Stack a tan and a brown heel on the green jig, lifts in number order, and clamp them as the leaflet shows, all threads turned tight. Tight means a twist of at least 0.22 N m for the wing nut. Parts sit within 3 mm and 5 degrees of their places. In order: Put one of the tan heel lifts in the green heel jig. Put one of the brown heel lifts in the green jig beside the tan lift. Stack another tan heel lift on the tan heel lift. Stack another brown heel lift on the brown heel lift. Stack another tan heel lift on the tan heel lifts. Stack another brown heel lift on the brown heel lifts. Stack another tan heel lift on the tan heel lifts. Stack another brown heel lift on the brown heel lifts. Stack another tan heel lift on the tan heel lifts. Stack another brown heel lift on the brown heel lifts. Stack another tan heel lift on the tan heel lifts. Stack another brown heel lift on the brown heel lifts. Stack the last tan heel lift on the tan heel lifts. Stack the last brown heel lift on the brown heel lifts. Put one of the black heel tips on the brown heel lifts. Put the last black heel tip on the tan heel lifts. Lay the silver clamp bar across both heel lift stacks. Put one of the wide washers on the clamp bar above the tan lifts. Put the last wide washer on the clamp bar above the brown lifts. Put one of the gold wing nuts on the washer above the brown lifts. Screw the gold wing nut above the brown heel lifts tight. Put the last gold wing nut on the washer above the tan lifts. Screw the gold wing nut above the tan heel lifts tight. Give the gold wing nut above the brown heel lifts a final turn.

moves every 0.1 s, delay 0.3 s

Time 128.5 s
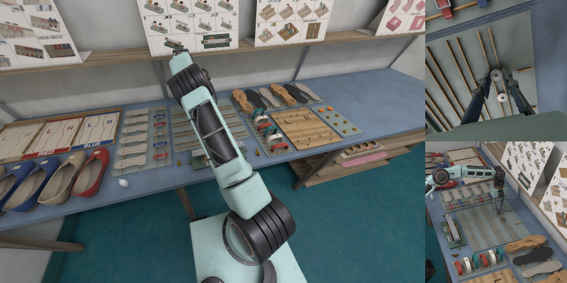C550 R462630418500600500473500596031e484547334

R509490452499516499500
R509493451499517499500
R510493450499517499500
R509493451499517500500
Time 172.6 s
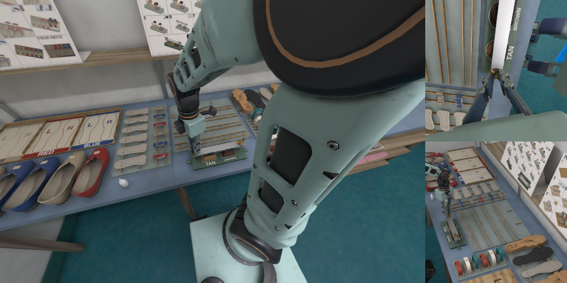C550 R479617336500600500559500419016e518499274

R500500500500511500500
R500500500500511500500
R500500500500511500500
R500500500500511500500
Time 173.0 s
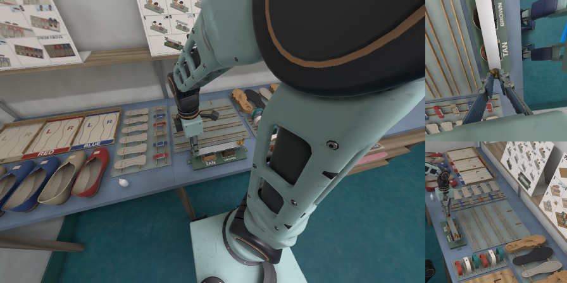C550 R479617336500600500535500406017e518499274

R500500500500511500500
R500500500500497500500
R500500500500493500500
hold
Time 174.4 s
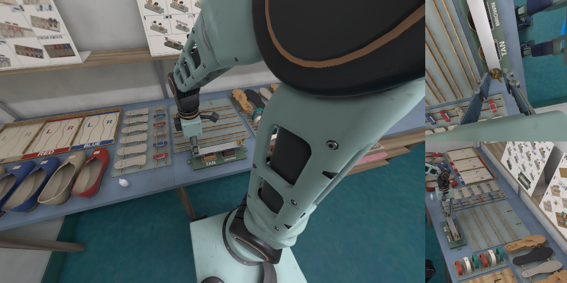C550 R479617336500600500527500404034e518499274

R508477502500490500500
R517481505500474500500
R524488507500459500500
R524494507500451500500
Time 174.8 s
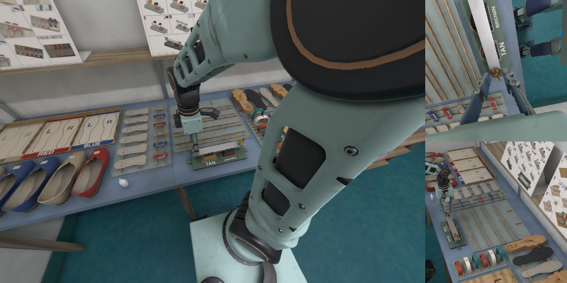C550 R479613336500600500527500404034e520499273

R524498506500446499500
R524499506500445499500
R523500506500445499500
R523500506500446500500
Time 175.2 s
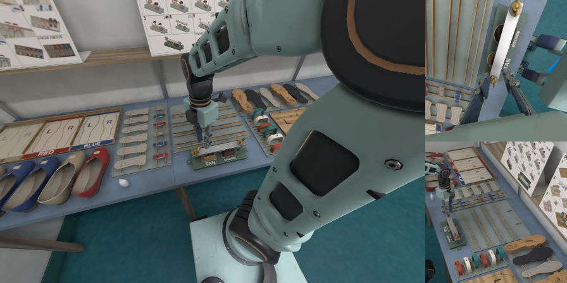C550 R489607340500600500580500440034e526499270

R524500507500445500500
R523500507500446499500
R523500506500446499500
R523500506500445499500e507500501
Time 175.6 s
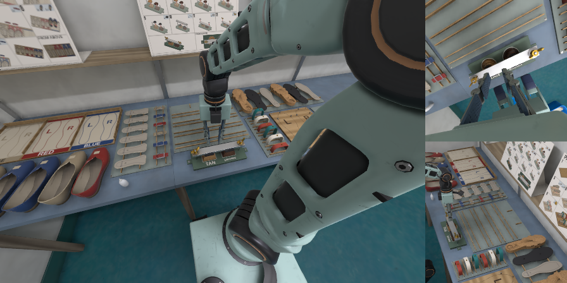C550 R500607342499600500598501519034e528499268

R524500506500445500500
R523500506500445500500
R524500506500445499500
R523501506501446499500
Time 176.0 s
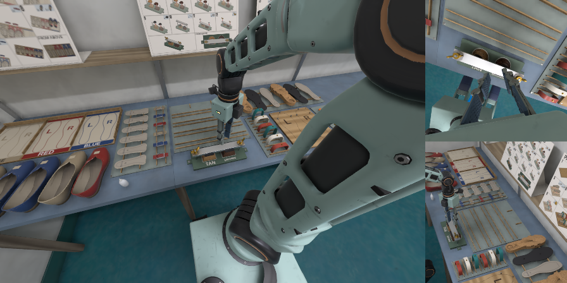C550 R510607345499600500553500585034e530499269

R522504507501445500500
R521507506500446500500
R518513506500456499500
R514519504501477499500
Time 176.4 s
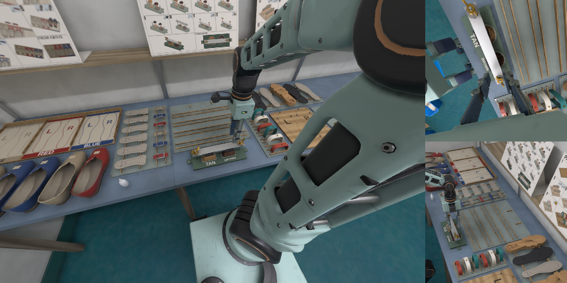C550 R520607348499600500474500597034e531499269

R508519502500492499500
R504514501
R501508501
R500503500501500500500
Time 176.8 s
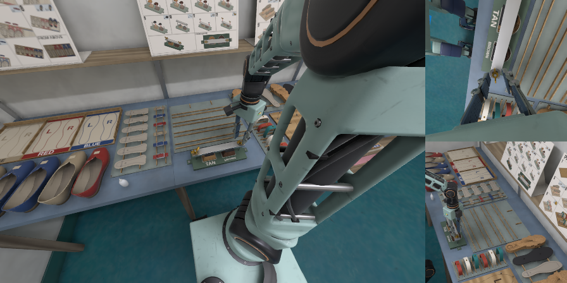C550 R527614350499600500429500571034e524499274

hold
hold
R500500500500500500474
hold
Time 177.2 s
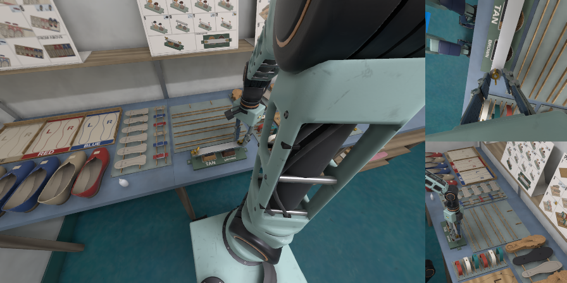C550 R528617351500600500429500570034e520500277

hold
hold
hold
hold
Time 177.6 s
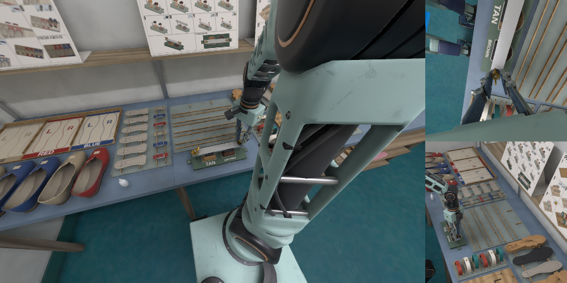C550 R528617351500600500429500570023e520500277

R499500501500504500500
R499500501500523500500
R499500501500544501500
R499500501500553501500
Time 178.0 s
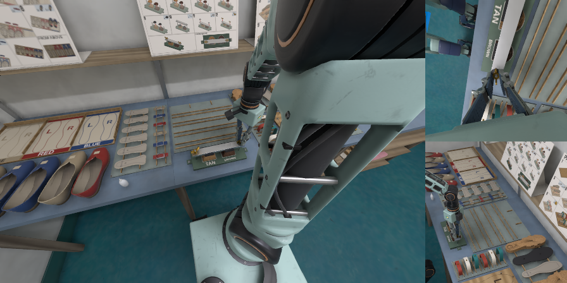C550 R528617350500600500429500570017e520500277

R499500501500555500500e495500500
R499500501500554500500
R499500501500555500500
R499500501500556500500e492501500
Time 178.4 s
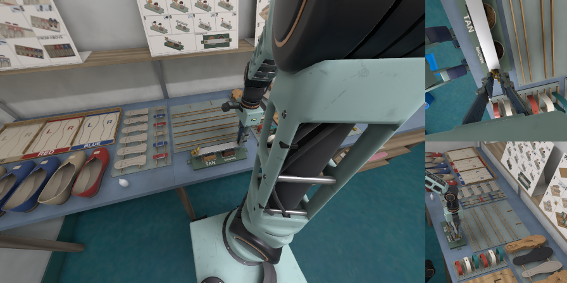C550 R528617350499600499485500599016e520500277

R499500501500555500500
R499500501500555500500e485502502
R499500501500556500500
R499499501500555500500e471505504
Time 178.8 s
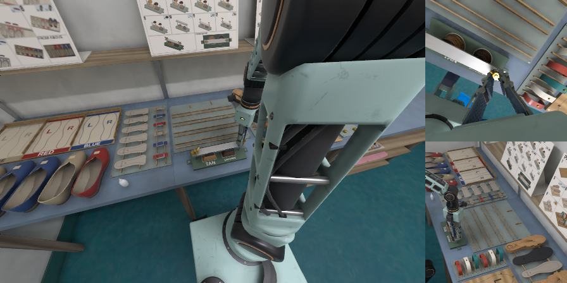C550 R528617350499600500561501579016e517500277

R499499501500552500500
R498499501500540500500
R498499501500526500500
R498499501500521500500
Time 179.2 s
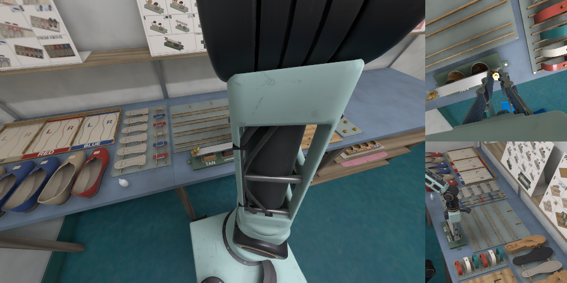C550 R528617350499600500600501509016e509501278

R498499501500519500500
R498499501500519501500
R498499501500519501500
R498499501500515500500
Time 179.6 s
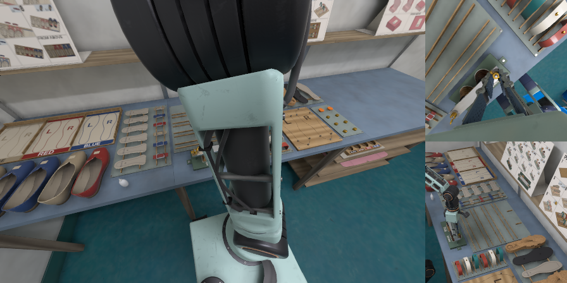C550 R528617350500600500595500470016e499504280

R498499501500512500500
R498499501500510501500
R498499501500510501500
R498499501500510500500
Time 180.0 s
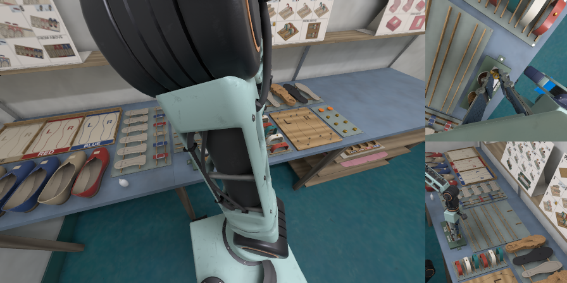C550 R528617350500600500586500449017e494505281

R498499501500510500500
R498499501500510501500
R498499501500510501500e491504503
R498499501500510501500
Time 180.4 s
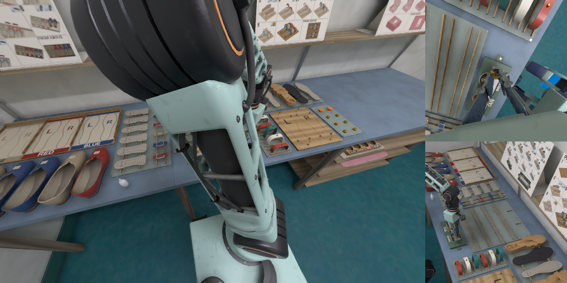C550 R528617350500600500579500439017e491507282

R498499501500510501500
R498499501500510500500
R498499501500510500500
R498499501501510501500
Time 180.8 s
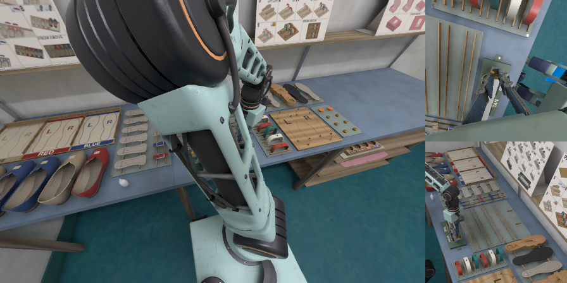C550 R528617350500600500571500429017e488508283

R498499501501510501500
R498499501500510501500
R498499501500510501500
R498499501500511501500
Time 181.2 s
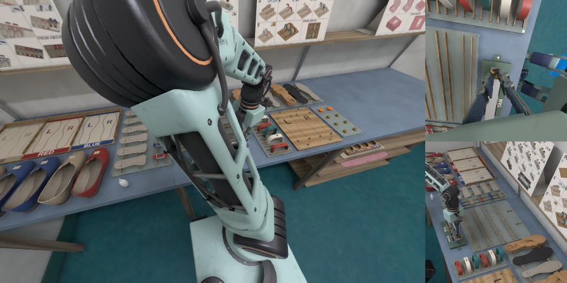C550 R528617350500600500561500421017e485510283

R498499501500511500500
R500500500500499500500
hold
hold
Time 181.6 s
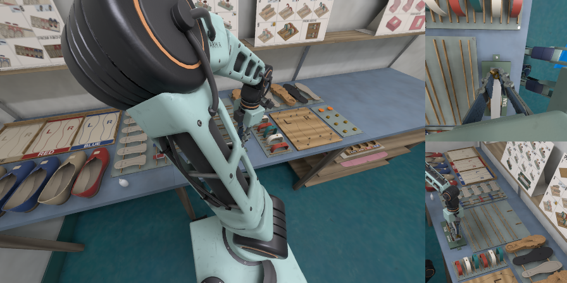C550 R528617350500600500551500414017e483511284

hold
hold
R500500500500500500534
hold
hold
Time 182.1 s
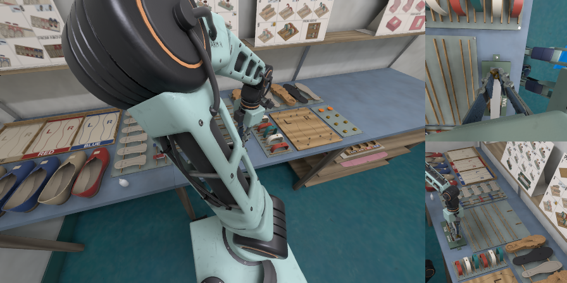C550 R528617350500600500553500415016e483511284

hold
hold
hold
hold
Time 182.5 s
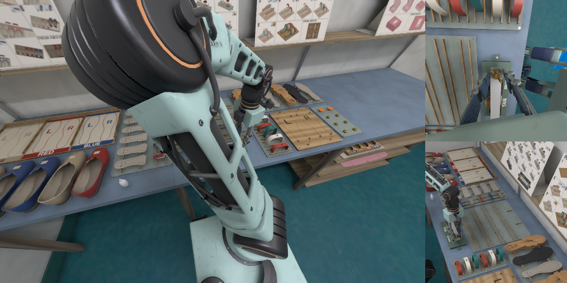C550 R528617350500600500553500415039e484511284

R500493500
R500484500
R499471501
R499460504
R497459513
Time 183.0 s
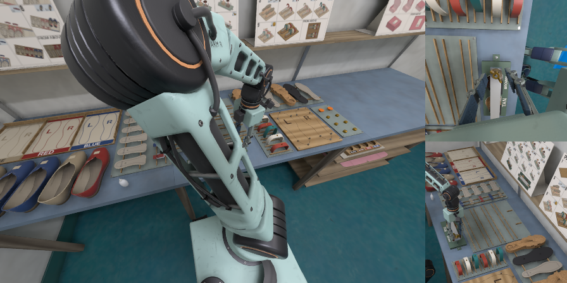C550 R528617350500600500553500415050e483511284

R494463524
R491470534
R490477539
R492484535
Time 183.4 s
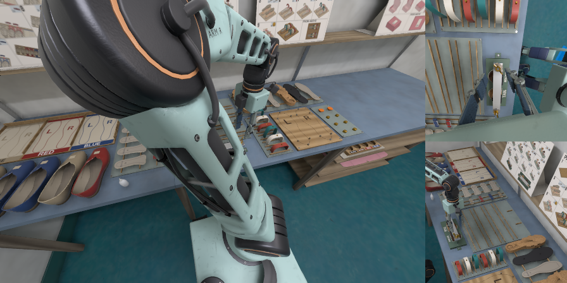C550 R527601353500600500553500415050e483510280

R494489526e498508521
R496493515e497506512
R498498506e500501503
hold
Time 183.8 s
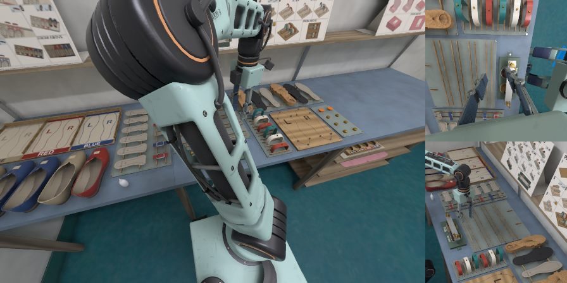C550 R523590368500600499553499415050e485511290

hold
hold
hold
hold
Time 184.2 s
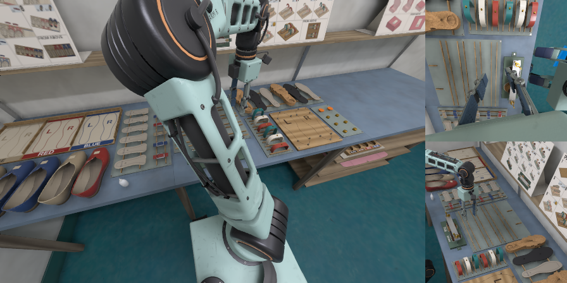C550 R522589372500600500553500415050e485513293

hold
hold
hold
hold
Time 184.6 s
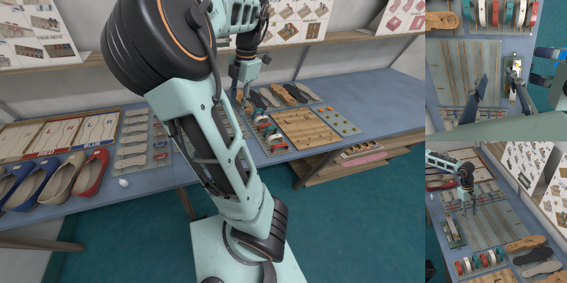C550 R522589372500600500553500415050e485513293

hold
hold
hold
